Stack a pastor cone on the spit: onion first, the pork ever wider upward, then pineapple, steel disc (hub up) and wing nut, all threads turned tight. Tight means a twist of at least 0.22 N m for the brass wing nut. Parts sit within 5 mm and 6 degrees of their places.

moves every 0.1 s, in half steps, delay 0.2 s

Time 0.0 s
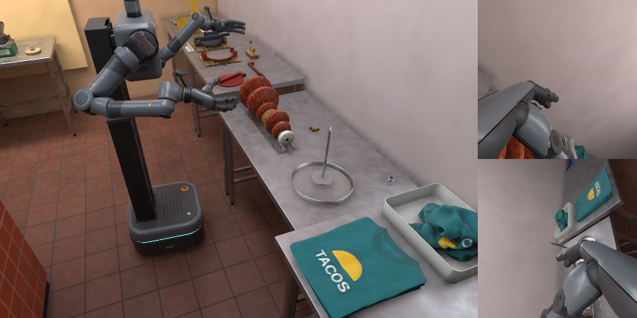C537 R485644548580491560557541429096t517487622i529606624m506607625r482607621e347656550 L490631714537491407407489464096t517513622i529394624m506393625r482393621e375680721

hold
B500500498
B500500493
B500500486
B500500479
R500500498 B500500472
L502500498 B500500466
B500500460
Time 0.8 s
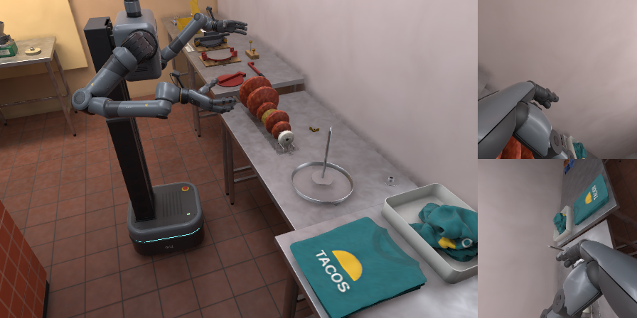C537 R482644544582491557555541427096t517487622i529606624m506607625r482607621e344656551 L492631710534491406406489467096t517513622i529394624m506393625r482393621e379680721

B500500455
R498500499 B500500449
L499500498 B500500444
B500500439
B500500435
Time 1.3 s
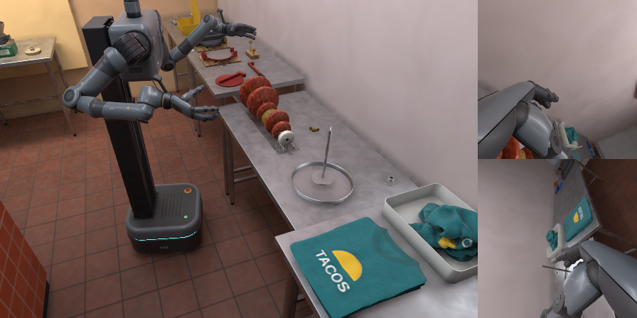C537 R467644528590491543543542420096t517487622i529606624m506607625r482607621e332656557 L504631690519491402402489482096t517513622i529394623m506393625r482393621e393680719

B500500430
B500500426
B500500423
L499498498 B500500421
R499500498 B500500418
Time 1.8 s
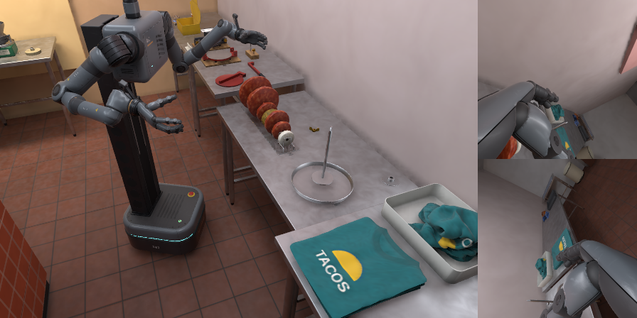C537 R438644507598491520521542412096t517487622i529606624m506607625r482607621e315656569 L515631655494491401401489507096t517513622i529394623m506393625r482393621e414680710

B500500416
L500500500 B500500414
R499500501 B500500414
L500500500 B500500414
B500500416
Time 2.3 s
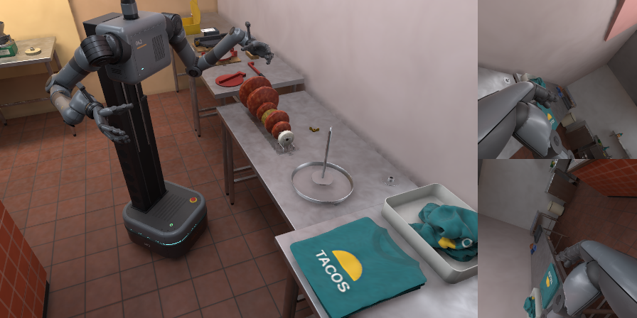C537 R398644493599491489494542409096t517487622i529606624m506607625r482607621e299656589 L515631611464491407408489537096t517513622i529394624m506393625r482393621e437680694

B500500416
B500500417
B500500419
B500500422
B500500425
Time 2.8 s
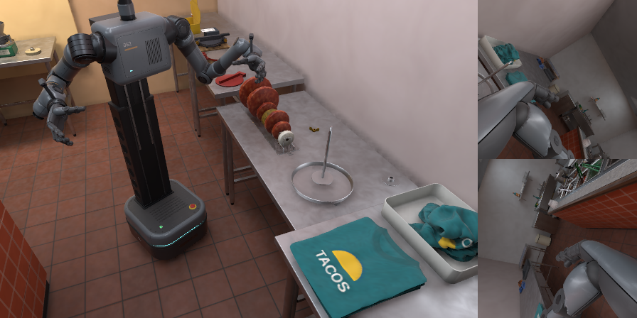C537 R354644492591491458465542416096t517487622i529606624m506607625r482607621e291656615 L502631567436491423424489564096t517513622i529394623m506393625r482393621e454680670

B500500428
B500500432
B500500437
B500500442
R502500500 L502500502 B500500448
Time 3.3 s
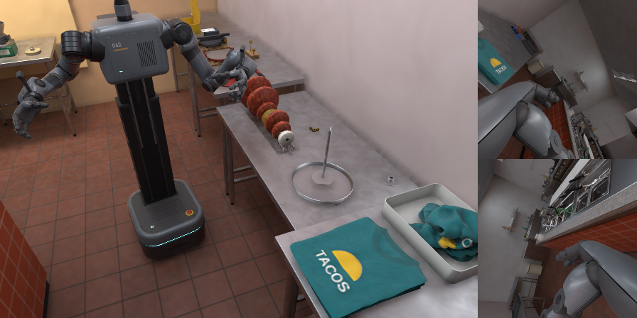C537 R316644502576491435444542429096t517487622i529606623m506607625r482607621e290656638 L480631533418491444445489583096t517513622i529394624m506393625r482393621e462680646

B500500454
B500500459
B500500464
R500500498 B500500471
R502500498 B500500478
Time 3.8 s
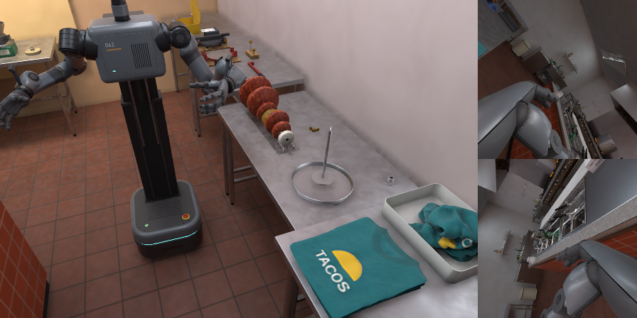C537 R293644516562491422431542441096t517487622i529606623m506607625r482607621e293656653 L459631514408491461462489592096t517513622i529394623m506393625r482393621e463680629

L502500502 B500500484
B500500491
B501500497
B505500500
B512500501
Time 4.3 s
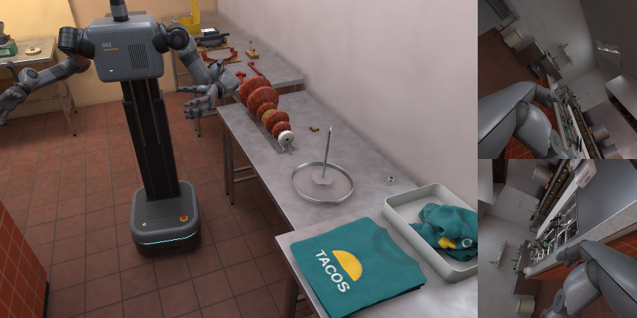C537 R284644522555491417426542446096t517487622i529606623m506607625r482607621e294656659 L450631508406491468469489594096t517513622i529394624m506393625r482393621e463680622

B521500501
B529500501
B536500500
B543500500
B549500500
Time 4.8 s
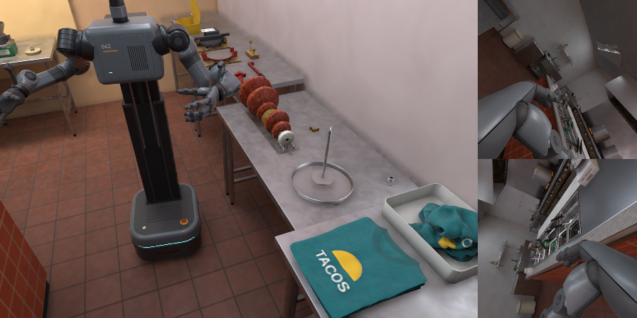C537 R286644514555491417426541446096t517487622i529606623m506607625r482607621e296656651 L452631501406491468469489594096t517513622i529394623m506393625r482393621e464680613

B554500501
B559500501
R501500496 B563500501
B566500500
B569500500
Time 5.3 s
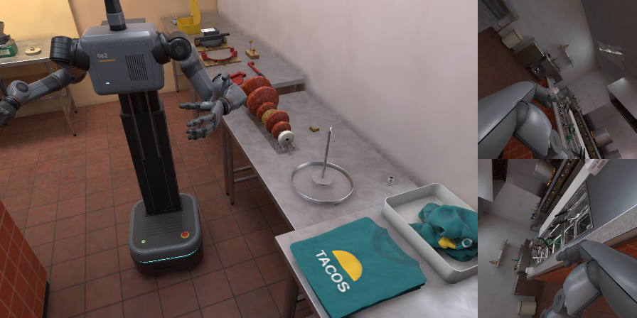C537 R291644487555491417427541446096t517487622i529606623m506607625r482607621e301656624 L457631473406491468469489594096t517513622i529394623m506393625r482393621e470680587

B571500501
B571500501
B571500501
B569500500
B566500500
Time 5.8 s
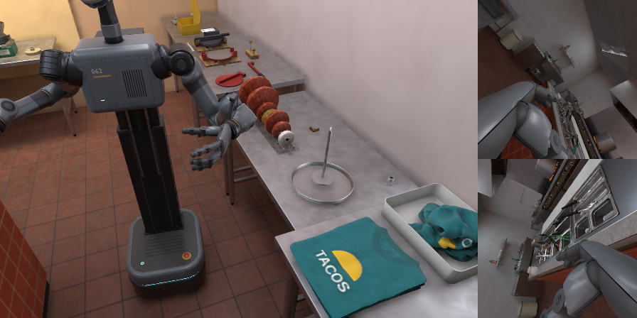C537 R299644449556491417427542446096t517487622i529606623m506607625r482607621e308656587 L464631436406491468469489594096t517513622i529394623m506393625r482393621e477680550

B564500500
B560500501
B555500501
B549500501
B544500500
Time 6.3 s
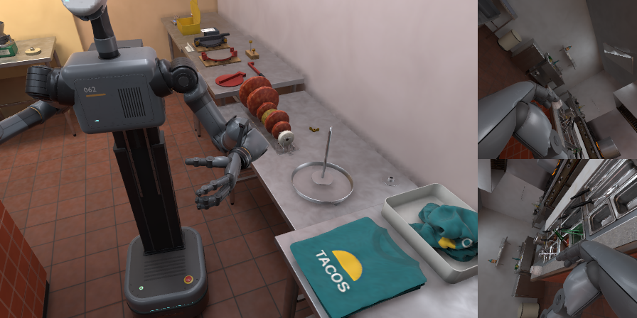C537 R306644413556491417427542446096t517487622i529606623m506607625r482607621e315656551 L471631400406491468468489594096t517513622i529394623m506393625r482393621e483680514

B537500500
B529500500
B522500500
B515500500
hold
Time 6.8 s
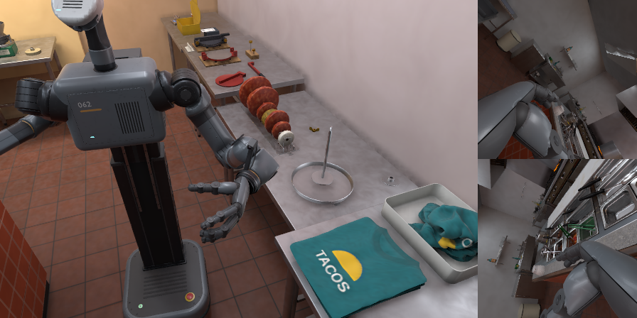C537 R310644391556491417427542446096t517487622i529606623m506607625r482607621e319656529 L476632378406491467468489594096t517513622i529394623m506393625r482393621e488680492

B501500503
B500500508
B500500516
B500500523
L504502497 B500500530
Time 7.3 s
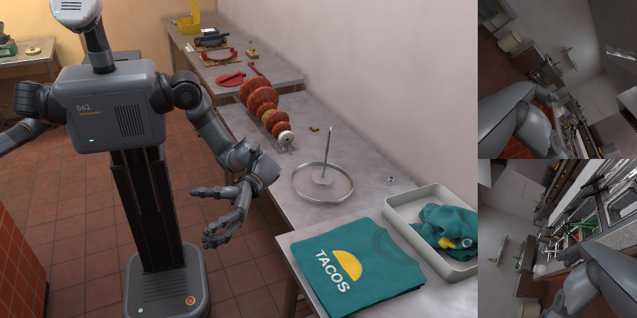C537 R312644387557491418427541445096t517487622i529606623m506607625r482607621e319656524 L477631376406491467468489594096t517513622i529394623m506393625r482393621e489680489

R502500498 B500500536
R502500500 B500500542
B500500547
L500500502 B500500553
B500500558
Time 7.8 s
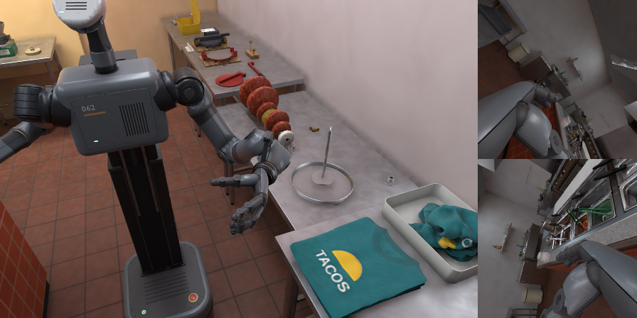C537 R325644377566491425434542437096t517487622i529606623m506607625r482607621e316656515 L491631386411491456457489589096t517513622i529394623m506393625r482393621e489680500

L502500500 B500500564
R502500500 B500500568
B500500572
B500500575
L500500502 B500500578
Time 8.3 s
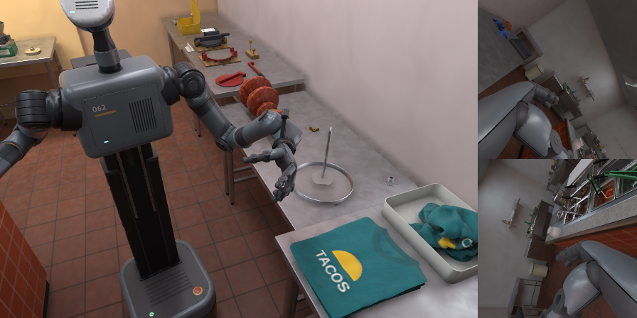C537 R354644364581491442450542424096t517487622i529606623m506607625r482607621e314656496 L514631410423491437438489577096t517513622i529394623m506393625r482393621e485680521

B500500581
B500500583
B500500585
B500500585
R500498500 B500500585
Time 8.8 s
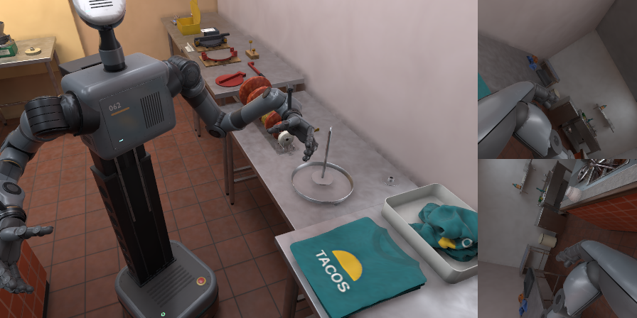C537 R395644357594491468474542413096t517487622i529606623m506607625r482607621e318656472 L534631448445491417418489556096t517513622i529394624m506393625r482393621e474680545

B500500585
R500500500 B500500584
B500500583
B500500580
B500500577
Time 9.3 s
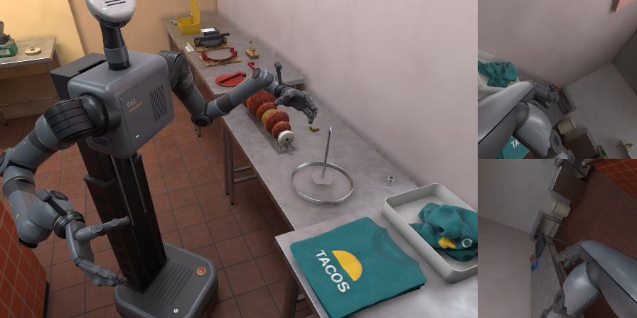C537 R439644363600491500503542409096t517487622i529606623m506607625r482607621e330656447 L542631493474491404404489527096t517513622i529394623m506393625r482393621e455680567

B500500574
B500500571
B500500566
B500500562
B500500556
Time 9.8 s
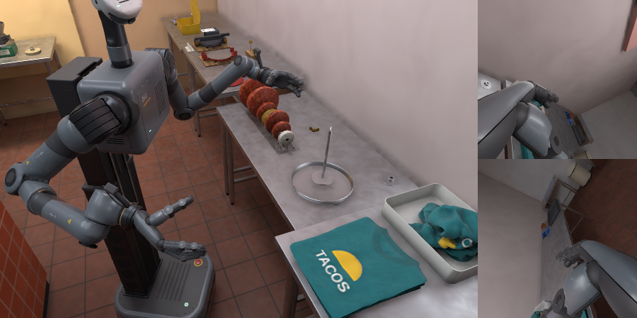C537 R475644380596491528529542414096t517487622i529606623m506607625r482607621e346656430 L537631535502491400401489499096t517513622i529394623m506393625r482393621e432680580

R497500499 B500500551
L501498497 B500500545
B500500539
B500500533
B500500526
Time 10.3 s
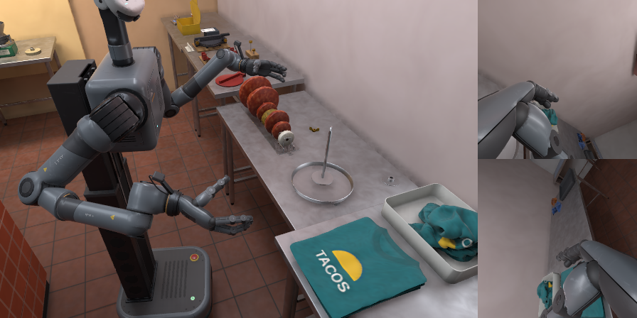C537 R497644399588491547546542422096t517487622i529606623m506607625r482607621e361656421 L526631563523491403403489478096t517513622i529394623m506393625r482393621e414680586

R500500498 B500500520
L500500498 B500500513
R498500498 L502500498 B500500506
hold
hold
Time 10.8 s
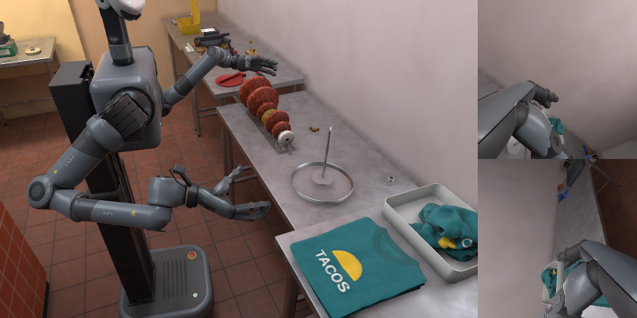C537 R506644408583491555553542426096t517487622i529606623m506607625r482607621e368656418 L519631574532491406406489469096t517513622i529394624m506393625r482393621e406680587

hold
hold
hold
E512497
E538491
E571484
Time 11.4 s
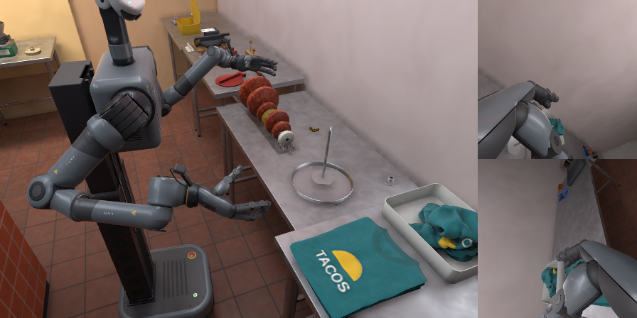C537 R506644408583491555553542426096t517487622i529606623m506607625r482607621e368656418 L519631574532491406406489469096t517513622i529394623m506393625r482393621e406680587

E599478
E612475
E604477
E577483
hold
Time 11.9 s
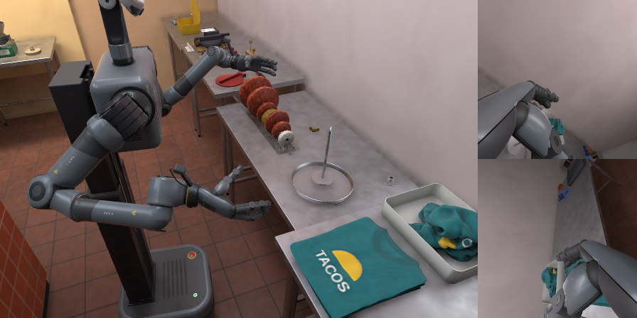C537 R506644408583491555553542426096t517487622i529606623m506607625r482607621e368656418 L520631574532491406406489469096t517513622i529394623m506393625r482393621e406680587

hold
hold
hold
hold
hold
hold
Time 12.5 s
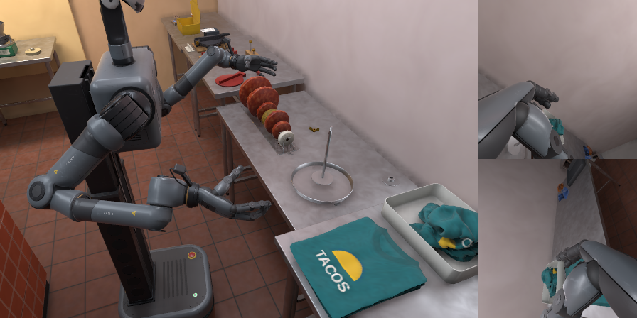C537 R506644408583491555553542426096t517487622i529606623m506607625r482607621e368656418 L519631574532491406406489469096t517513622i529394623m506393625r482393621e406680587

hold
L505500498504498497500
L513502497510498494500
L522502496518496491500e511492514
L533504492526492488500e514488521
L543504490536490482500e520486523
L548504489545488478500e525482526
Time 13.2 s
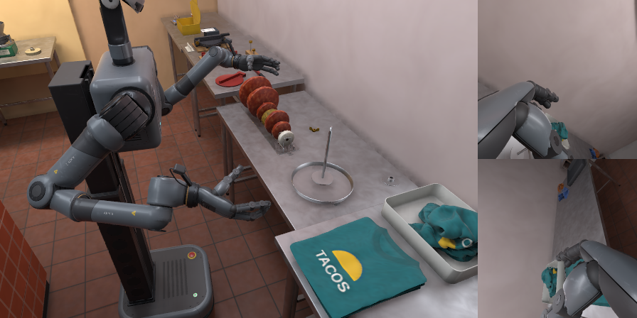C537 R506644408583491555553541426096t517487622i529606623m506607625r482607621e368656418 L523632573534499406406497466096t517513622i529394623m506393625r482393621e407680588

L554504487554488473500e529478531
L559504485564488467500e532474534
L562500484575486462500e536468536
L563498482584486457500e537464539
L563496482594488451500e538458539
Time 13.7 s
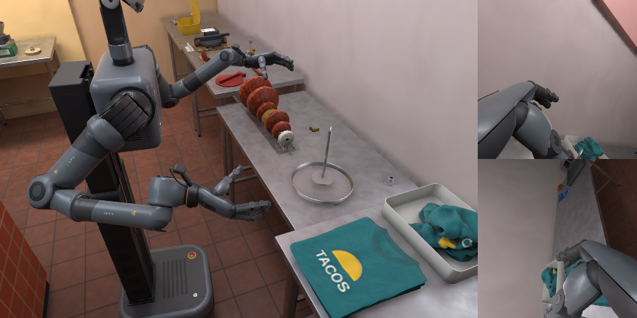C537 R506644408583491555553542426096t517487622i529606623m506607625r482607621e368656418 L538634570548533419415539465096t517513622i529394623m506393625r482393621e415674596

L559492480604492445500e538452539
L554488478614496439500e536446540
L544486475621498433500e534440539
L535482471630502429500
L524478465633510423500
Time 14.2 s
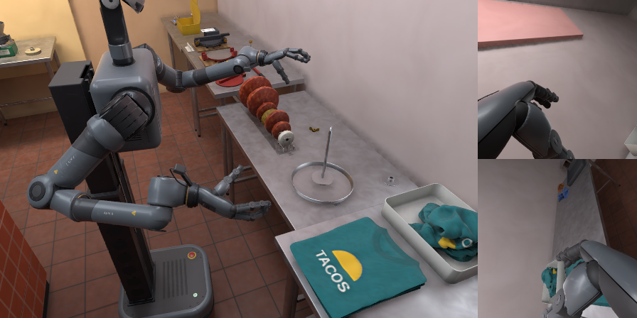C537 R506644408583491555553542426096t517487622i529606623m506607625r482607621e368656418 L555633567579555472451584525096t517513622i529394623m506393625r482393621e425662607

L515464456631518418500
L501448445625526411500
L488442431620536408500e536424518
L473452424617546411500e539426511
L461480427617554420500e537424507
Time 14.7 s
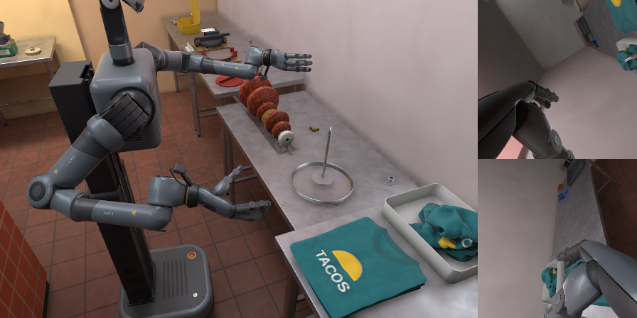C537 R506644408583491555553542426096t517487622i529606623m506607625r482607621e368656418 L560621555599492493508512599096t517513622i529394623m506393625r482393621e433642617

L452520435612558433500e531424505
L448564447604558454500e530430499
L446600457594554478500e530442493
L445628468588548499500e536448487
L446642486586536512500e533454483
